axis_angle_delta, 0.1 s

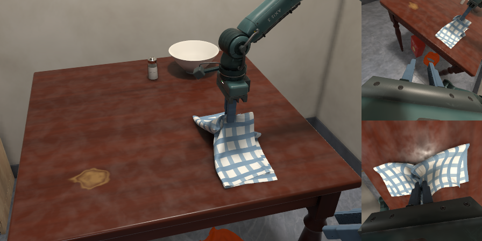R 477 -412 99, 0 2 -100, -3 -100 -2, 7. L 460 40 173, 38 -64 -67, -86 -52 0, 32. Camera 806 380 664, -20 -80 -56, -97 24 -1

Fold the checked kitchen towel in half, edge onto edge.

right position: 0.0 0.9 3.8; rotation: -0.07 0.12 -0.99 3.0; gripper: 0.6
left position: 0.0 0.0 0.0; rotation: 0.43 0.80 -0.42 0.1
